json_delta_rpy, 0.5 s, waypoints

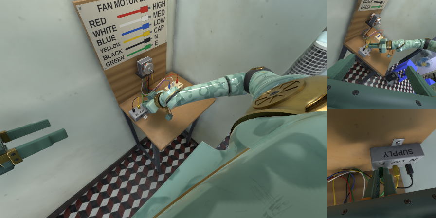R 519 -273 51, 73 17 -66, -23 97 0, 10. L 445 42 286, 13 -92 -38, -88 -28 38, 110. Base. Camera 154 -51 558, 43 -42 -80, -69 -72 0

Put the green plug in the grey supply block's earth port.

{"right": {"position": {"x": -3.8, "y": -1.3, "z": 0.7}, "rotation": {"roll": 0.0, "pitch": 0.8, "yaw": 0.0}, "grip": 0.23}, "left": {"position": {"x": 0.7, "y": -0.4, "z": -0.6}}, "base": {"forward": 0.1, "left": 0.1, "turn_left": 0.0}}
